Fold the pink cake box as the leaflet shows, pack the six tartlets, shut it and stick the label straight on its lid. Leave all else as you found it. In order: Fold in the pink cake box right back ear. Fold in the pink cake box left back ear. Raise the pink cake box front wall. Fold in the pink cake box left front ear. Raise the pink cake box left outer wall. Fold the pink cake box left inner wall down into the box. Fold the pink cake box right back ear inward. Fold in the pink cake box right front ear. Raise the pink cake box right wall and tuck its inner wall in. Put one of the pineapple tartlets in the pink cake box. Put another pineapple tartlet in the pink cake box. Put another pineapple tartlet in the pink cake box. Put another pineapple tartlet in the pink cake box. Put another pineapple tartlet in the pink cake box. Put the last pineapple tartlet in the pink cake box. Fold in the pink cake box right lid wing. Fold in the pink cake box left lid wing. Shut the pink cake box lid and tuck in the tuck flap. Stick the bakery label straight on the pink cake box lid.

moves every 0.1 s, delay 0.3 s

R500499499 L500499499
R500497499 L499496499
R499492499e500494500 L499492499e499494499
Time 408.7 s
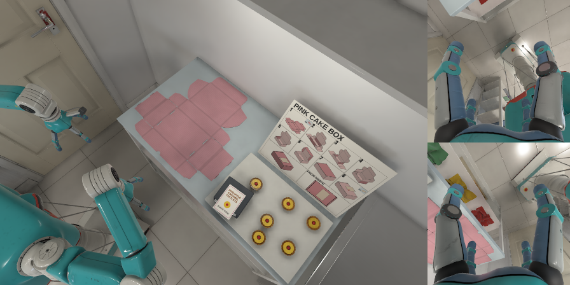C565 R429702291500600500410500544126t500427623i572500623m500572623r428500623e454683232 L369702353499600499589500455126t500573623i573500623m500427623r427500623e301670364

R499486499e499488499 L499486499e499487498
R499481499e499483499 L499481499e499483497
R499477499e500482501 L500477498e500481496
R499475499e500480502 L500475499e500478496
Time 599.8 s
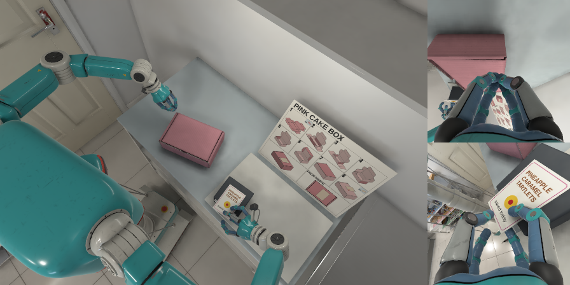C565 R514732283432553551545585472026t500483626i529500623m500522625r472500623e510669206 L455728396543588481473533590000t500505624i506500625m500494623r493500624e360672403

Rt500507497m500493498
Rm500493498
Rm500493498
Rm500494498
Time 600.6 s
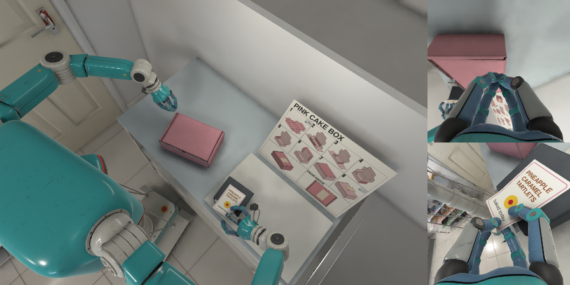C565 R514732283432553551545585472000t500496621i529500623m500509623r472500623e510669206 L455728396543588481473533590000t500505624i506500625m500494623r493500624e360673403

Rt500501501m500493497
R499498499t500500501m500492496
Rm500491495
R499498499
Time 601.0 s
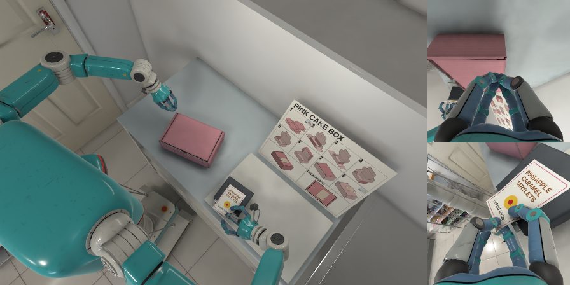C565 R514732283432553551545585472000t500495622i529500623m500507623r472500623e510669206 L455728396543588481473533590000t500505624i506500625m500494623r493500624e360672403

hold
Rt500502499m500491495
hold
R500497499
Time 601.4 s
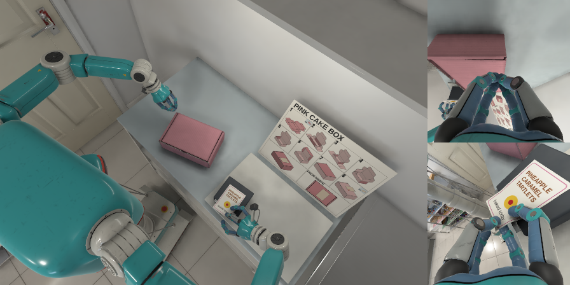C565 R514732283432553551545585472000t500495623i529500623m500506622r472500623e510669205 L455728396543588480473533590000t500505624i506500625m500494623r493500624e360672403

R500490500e499499499
R500482500e497498496
R500476501t500503497m500497498e495496493
R500473503t500504496m500496497e495496493
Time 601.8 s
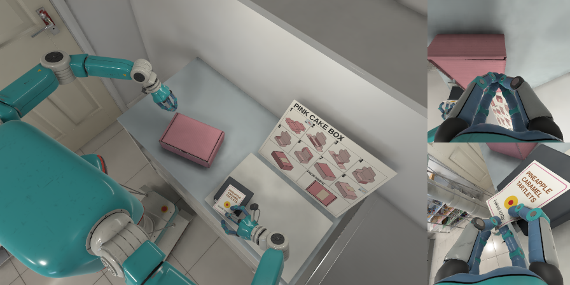C565 R514731283432553551545585472000t500495623i529500623m500505622r472500623e510668205 L455728396543588480473533590000t500505624i506500625m500494623r493500624e360672403

R497472510500499500500t500505495
R492475520500498500500m500495497
R485482532501497500500t500506497m500493496
R480488541501496500500t500506499
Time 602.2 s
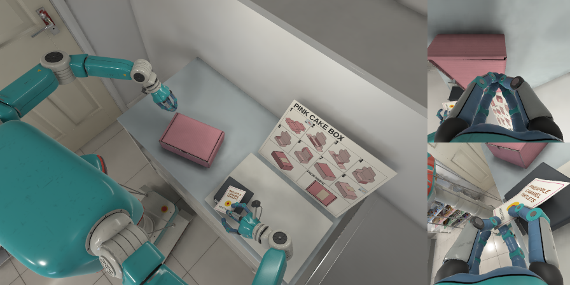C565 R513720285432553551545585472000t500495621i529500623m500505621r472500623e509666203 L455728396543588481473533590000t500505624i506500625m500494623r493500624e360672403

R477493547500495500500
R475497549500495500500
R474499551501496500500
R474499552501496500500
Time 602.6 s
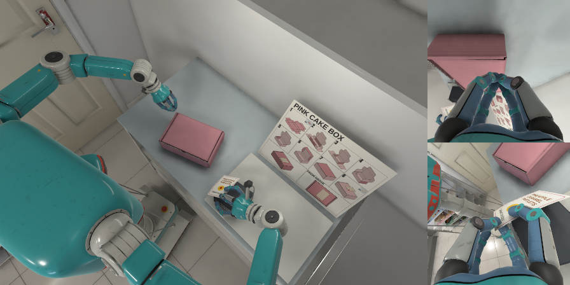C565 R505715302429553546547585475000t500496622i529500623m500506622r472500623e515668212 L455728396543588481473533590000t500505624i506500625m500494623r493500624e360672403

R473500551501495500500
R474501551500495500500
R474501551500496500500
R474502550501496500500
